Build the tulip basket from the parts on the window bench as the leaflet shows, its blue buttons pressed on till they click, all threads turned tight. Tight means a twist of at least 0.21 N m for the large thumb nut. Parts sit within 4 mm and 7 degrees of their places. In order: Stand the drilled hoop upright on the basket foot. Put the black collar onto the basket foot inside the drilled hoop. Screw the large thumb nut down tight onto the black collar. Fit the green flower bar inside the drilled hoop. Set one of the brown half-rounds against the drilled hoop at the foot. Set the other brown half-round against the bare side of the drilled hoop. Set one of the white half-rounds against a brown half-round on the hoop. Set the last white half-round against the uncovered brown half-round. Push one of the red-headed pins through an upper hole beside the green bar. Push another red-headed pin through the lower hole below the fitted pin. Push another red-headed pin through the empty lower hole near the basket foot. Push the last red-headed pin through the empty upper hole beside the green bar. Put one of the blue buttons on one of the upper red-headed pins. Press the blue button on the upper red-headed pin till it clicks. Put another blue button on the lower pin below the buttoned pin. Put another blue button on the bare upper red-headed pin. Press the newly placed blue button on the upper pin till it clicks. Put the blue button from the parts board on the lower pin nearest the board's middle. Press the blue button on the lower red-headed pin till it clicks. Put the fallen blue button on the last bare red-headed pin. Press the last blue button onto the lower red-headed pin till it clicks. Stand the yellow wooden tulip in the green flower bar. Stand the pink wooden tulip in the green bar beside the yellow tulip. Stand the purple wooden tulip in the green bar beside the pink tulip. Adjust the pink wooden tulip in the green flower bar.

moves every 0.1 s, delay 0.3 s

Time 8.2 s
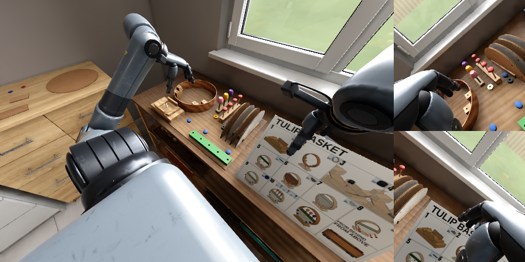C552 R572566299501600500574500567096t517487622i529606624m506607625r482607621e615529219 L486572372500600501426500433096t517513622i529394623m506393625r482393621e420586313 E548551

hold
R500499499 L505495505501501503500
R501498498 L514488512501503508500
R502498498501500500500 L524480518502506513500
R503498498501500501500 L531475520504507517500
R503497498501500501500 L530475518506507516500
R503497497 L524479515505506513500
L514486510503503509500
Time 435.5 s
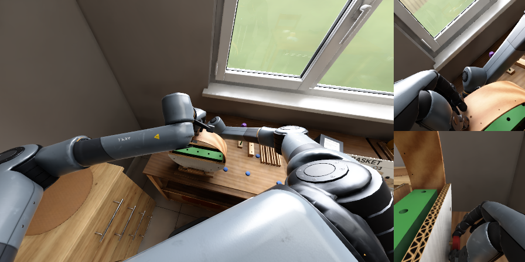C551 R490662351466579449412491546007t516531623i525563624m506545563r486543557e581587312 L505599333500600500464500407006t517464623i525442624m506442624r487460567e411565278 E478551

Rt504515495i499484494
Rt501505499i499494499 Lt501501501
Rt500499500i500501500
Rt500499500i500501500
Rt501498500i500501500
Rt501497500i500501500
Rt501492500i500505499m500499502r500499502
Rt502489501i501508500m500499505r500499505
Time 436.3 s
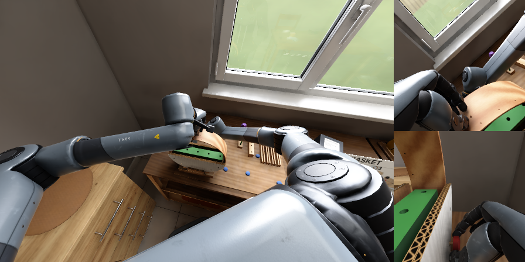C551 R490662351466579449412491546009t515530623i525566625m506545563r486543557e581587313 L505599333500600500464500407005t517464623i525442624m506442624r487460567e411565278 E478551

Rt502489501i501505500m500500506r500498506
Rt502490501m500500506r500498506
R501500501t503491501m500500506r500499505
R503496511t503491501
R507492523m500500503r500500502
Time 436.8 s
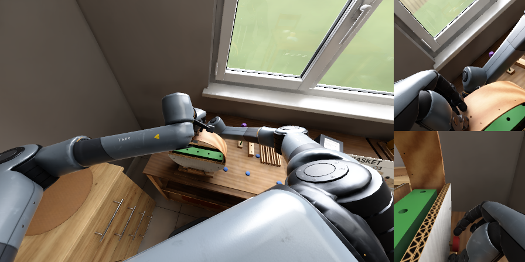C551 R490662352466579449412491546019t515523623i526573625m506544569r487541562e581587312 L505599333500600500464500407006t517464624i525442624m506442624r487460567e411565278 E478551

R517486530505502499500t500501500
R529483530510503498500t499505500 Lt500502501
R545482521517504496500
R556483511523506494500t499503500
R560483503526506493500
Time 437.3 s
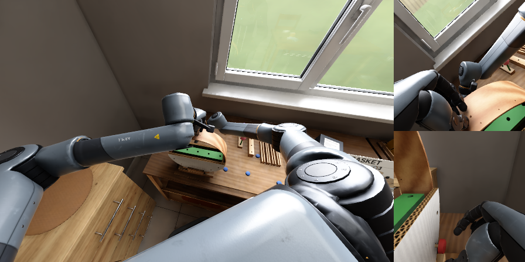C551 R495657361466582453412490547026t518516624i526573625m506544575r487540566e584583314 L505599333500600500464500407005t517464624i525442624m506442624r487460567e412565278 E478551

R560484500526506492500t500501500
R560485498526506490500
R558487496525506489500 Lt502502500
R554490495523505490500
R551493494521504491500
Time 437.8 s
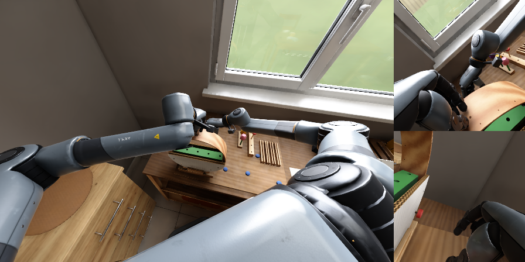C551 R526648367475597497415479549022t517520624i526573625m506544575r487540566e611566297 L505599333500600500464500407005t516464624i525442624m506442624r487460567e411565278 E478551

R552495493521503490500
R556496492522502489500
R560497490524502488500
R563500488525501487500
R564507488525499488500
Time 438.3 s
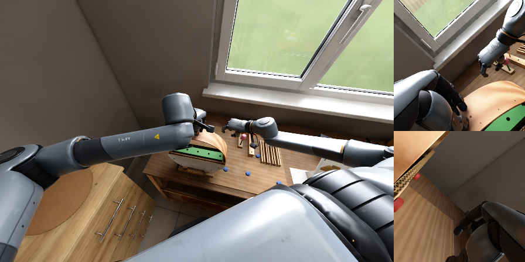C551 R554642364494591540414475544022t517520624i526573625m506544575r487540566e623567267 L505599333500600500464500407005t517464623i525442624m506442624r487460567e411565278 E478551

R561515491523497489500
R549523498519496491500 Lt501502501
R531528512512497494500
R515524518506498497500 Lt501502502
R506513512
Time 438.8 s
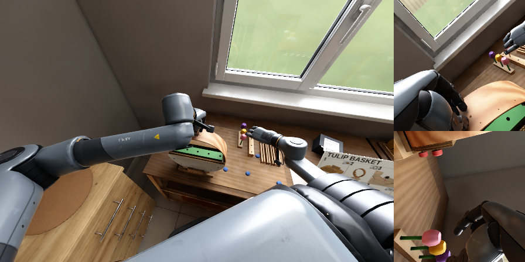C551 R587642360509564576407477530022t517520624i526573625m506544575r487540566e607594236 L505599334500600500464500407005t517464623i525442624m506442624r487460567e411565278 E478551

hold
hold
R499501500500500500500
hold
Lt501503500
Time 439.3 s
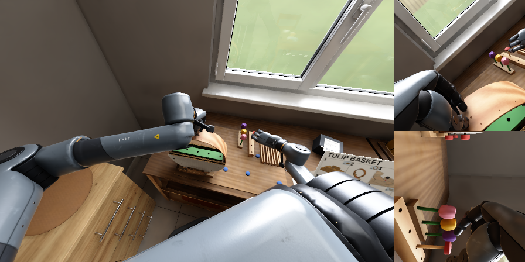C551 R593649365509556582405479525022t517520624i526573625m506544575r487540566e603600240 L505599333500600500464500407005t517464624i525442624m506442624r487460567e411565278 E478551

hold
hold
R499503509
R498506517
R498508519
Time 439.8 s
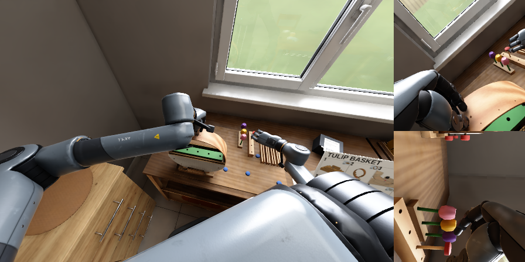C551 R593649365509556582405479525022t517520624i526573625m506544575r487540566e603600240 L505599333500600500464500407005t517464624i525442624m506442624r487460567e411565278 E478551

R499508516
R500508513
R501507511
hold
R500502503
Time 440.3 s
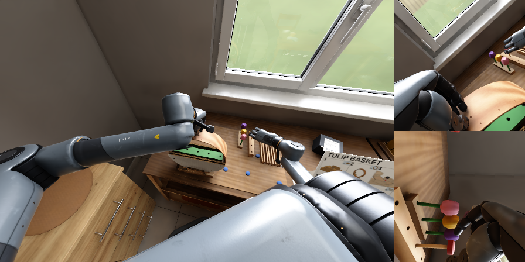C551 R592652372509556582405478525022t517520624i526573625m506544575r487540566e602602248 L505599333500600500464500407005t517464623i525442624m506442624r487460567e411565278 E478551

R500501501
hold
Rt500503500i500498500
Rt500509500i499493500
Rt500512500i499489500
Rt500502499i500498500
Rt500509498i499492498m500500499r500500499
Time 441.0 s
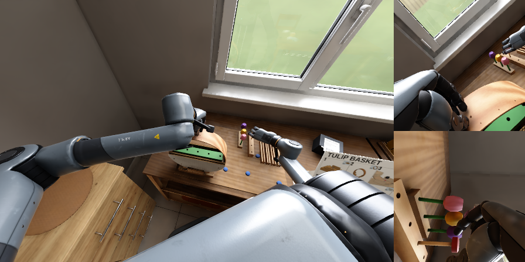C551 R592654375509556582405479525019t517522624i526571625m506544575r487540566e601603250 L505599333500600500464500407005t517464623i525442624m506442624r487460567e411565278 E478551

Rt502517494i499484494m500500497r500500497
R500499501t502523493i498479492 Lt501503501
R500487501t503521493m500500497r500500497
R501474502i498480492m500500497r500500497
R501466502t504521493m500500497r500500497
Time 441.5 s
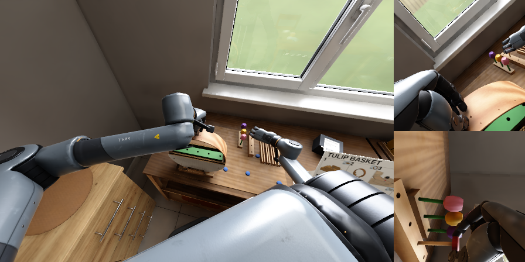C551 R592653374509556582405479525007t516531623i525564624m506544573r487540565e601603250 L505599333500600500464500407005t517464623i525442624m506442624r487460567e411565278 E478551

R500461501500501500500m500500497r500500497
R493454497500503498500m500500497r500500497
R483448494500504497500
R467451498497503499500t506520493m500500497r500501498
R453461504492501503500
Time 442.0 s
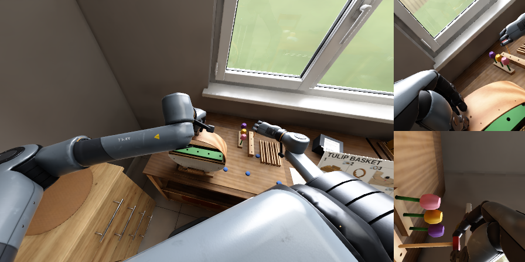C551 R592637374510556582406479526006t514532623i525564624m506544568r487540560e611592245 L505599333500600500464500407006t517464624i525442624m506442624r487460567e411565278 E478551

R444483513485497508500
R443503520480494512500t506520493i498479492m500501498r500501499
R449513522478494513500
R453516519478494512500
R456516517479494510500e484495553
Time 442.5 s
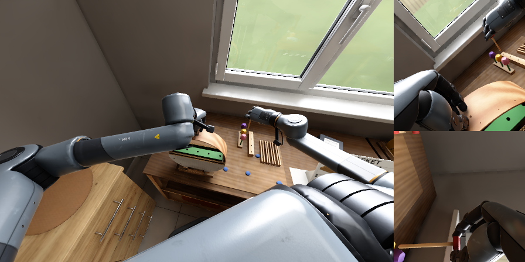C551 R569619375507570571407479530006t514532623i525564624m506544565r487541558e624565264 L505599334500600501464501407005t517464623i525442624m506442624r487460567e411565278 E478551

R457516515479495509500e479508548
R454518514477496509500e474518545
R450520513475496508500t507521493r500501500e468521545
R446520511474496507500e461521546
R444520510473497505500e453521545
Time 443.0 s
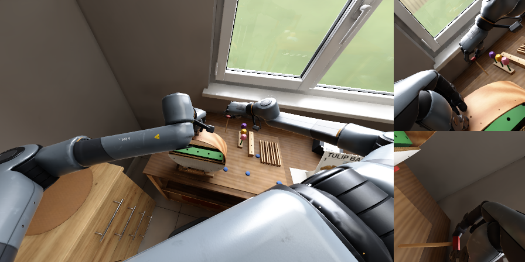C551 R543629383487592537409474532006t515531623i525564624m506545563r487542557e614564292 L505599333500600500465500407005t517464624i525442624m506442624r487460567e411565278 E478551

R442521508473498504500
R440520505472499503500
R441519503473499501500
R445517501475499500500 Lt502502501
R451515497478500499500
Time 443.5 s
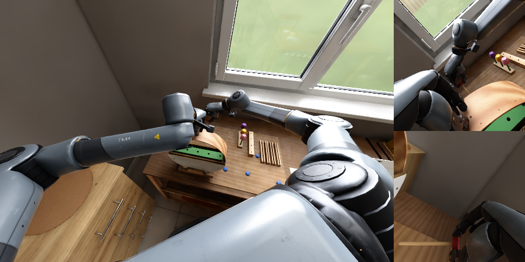C551 R514640385476596488410483539007t516531623i525564624m506545563r486543557e587576316 L505599333500600500464500407006t517464624i525442624m506442624r487460567e411565278 E478551

R461512493484500498500
R473508491489500497500 Lt501502501
R487504495494501498500
R497502499
Lt500503500
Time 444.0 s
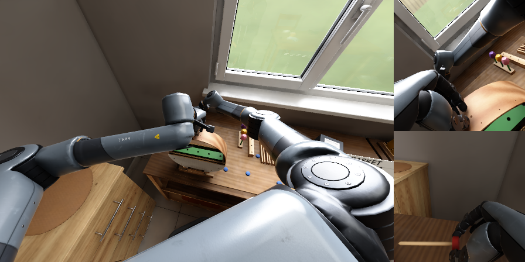C551 R488647382478584450409501542007t516531623i525564624m506545563r486543557e553580324 L505599333500600500464500407005t518464624i525442624m506442624r487460567e412565278 E478551

L500509500
hold
hold
hold
R503503499499502501500
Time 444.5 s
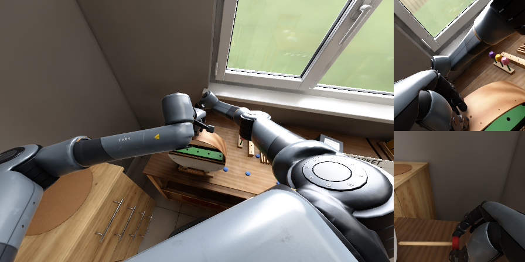C551 R485648381478582447410503542007t516531623i525564624m506545563r486543557e552580324 L505599333500600500464500407005t517464623i525442624m506442624r487460567e411565278 E478551

R505504496498504501500
R506504494498504501500
R505503494498504500500 Lt500503502
R503502496
hold
hold
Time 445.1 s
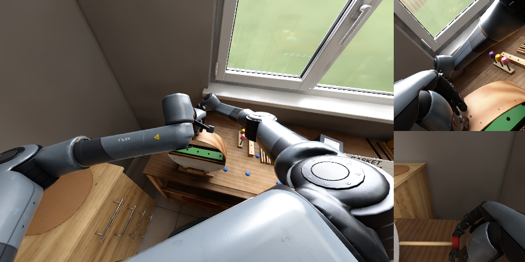C551 R487649378475581447412503547007t516531623i525564624m506545563r486543557e560582323 L505599333500600500464500407005t517464623i525442624m506442624r487460567e411565278 E478551

hold
hold
R499501497
R498502494
R498502492
R499501492
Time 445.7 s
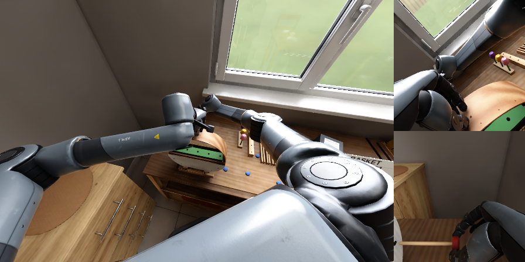C551 R487649377474581447412504548007t516531623i525564624m506545563r486543557e562582322 L505599333500600500464500407005t517464624i525442624m506442624r487460567e411565278 E478551

R499500496
hold
Lt500504500
hold
hold
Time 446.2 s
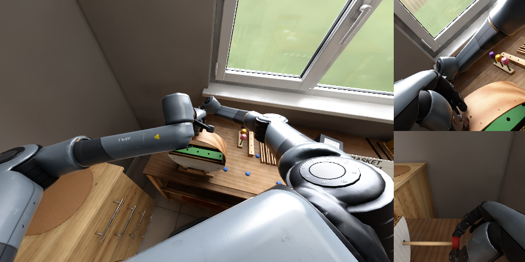C551 R486649373474581447412504548007t516531623i525564624m506545563r486543557e565582322 L505599333500600500464500407005t517464624i525442624m506442624r487460567e411565278 E478551

hold
Lt501503501
hold
R500501500t507521492
R500501497
R499501495
R499501496
hold
